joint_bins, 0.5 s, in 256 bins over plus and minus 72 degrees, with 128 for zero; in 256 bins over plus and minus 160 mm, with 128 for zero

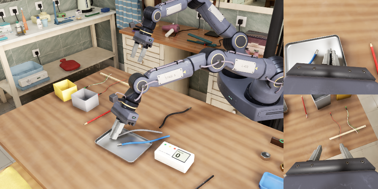R joints -4 42 25 66 -38 58 8, 650 -71 148, 41 19 -89, 41 -91 0, 60. L joints -1 71 -37 25 5 50 19, 799 363 21, 51 26 -82, 46 -89 0, 7. Torso joints 466. Camera 782 1156 668, -10 -85 -51, -99 14 -3

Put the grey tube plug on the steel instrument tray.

128 128 128 128 128 128 128 140 128 128 128 128 128 128 128 50 128
